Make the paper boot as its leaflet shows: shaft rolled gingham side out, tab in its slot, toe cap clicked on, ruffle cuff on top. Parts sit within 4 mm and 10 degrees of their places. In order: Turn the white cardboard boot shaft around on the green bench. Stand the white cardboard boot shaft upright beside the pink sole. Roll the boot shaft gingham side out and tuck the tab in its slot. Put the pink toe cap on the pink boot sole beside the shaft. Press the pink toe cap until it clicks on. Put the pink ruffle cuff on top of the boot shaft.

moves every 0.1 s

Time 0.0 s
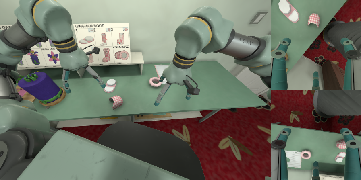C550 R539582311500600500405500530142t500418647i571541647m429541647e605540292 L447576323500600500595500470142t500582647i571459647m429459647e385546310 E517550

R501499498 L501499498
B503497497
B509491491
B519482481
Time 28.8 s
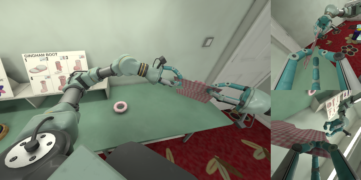C540 R582566322430515569464408483000t500494645i504503645m491503646e638583217 L549562334595527486488492401019t500517647i516489648m486492646e427572343 E530540

L491500504i499502499
hold
Li499502499
hold
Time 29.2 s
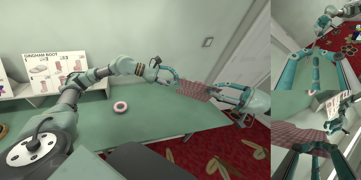C540 R582566322429515569464408483000t500494645i504503645m491503646e638583217 L547563336595526485487492401018t500517647i515491647m486492646e425573343 E530540

hold
R499499499501499500500 L495499501t500503500i503499500m497498500
R499499499502499499500 L490499504501500499500
R499499499503498499500 L482499507503499499500t500503500
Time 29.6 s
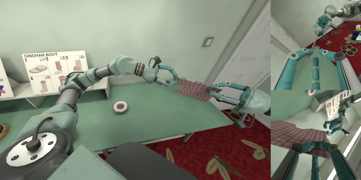C540 R582566322429515569464408483000t500494645i504503645m491503646e638583217 L546563336595526485487491401021t500519647i516491647m484491646e424573342 E530540

R499498499505498499500 L474497508505498499500t500499500i499500500m501500500
R499498499506497499500 L469495500508498499500t500494498i492504497m507504497
R499498499508496498500 L468492489509499498500t500497500i497501500m503501500e469490486
R499499499508496498500 L478490474510500498500t500494497i492504496m508505496
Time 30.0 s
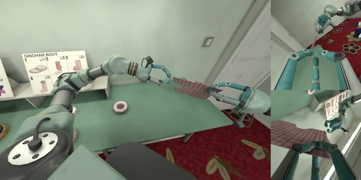C540 R582566322427512568463410477000t500494645i504503645m491503646e637585218 L538562338596526488489498401014t500515646i513493645m487492645e416572339 E530540

R500499499508496498500 L491490463510500498500t500501501i502499501m498499501
R500499500508496498500 L512493457509499499500i502499501m498499501
R500499500507496499500 L527496456508498499500
R500499500506497499500 L532497463506498499500
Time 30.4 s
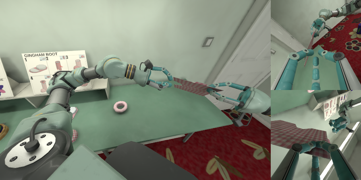C540 R582565322425509566462413469000t500494645i504503645m491503646e636588220 L537559329596525491489507401015t500516646i513492646m487492646e416568339 E530540

R501499499504498499500 L528497472504498498500
L518497482
hold
hold
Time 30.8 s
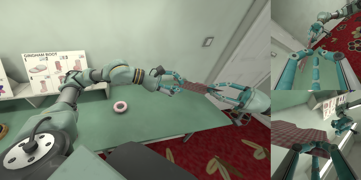C540 R582565322424507564462415464000t500494645i504503645m491503646e635589220 L545559320597524494491512401017t500516647i514492646m486492646e426569343 E530540

hold
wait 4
L500499499
L500500499
hold
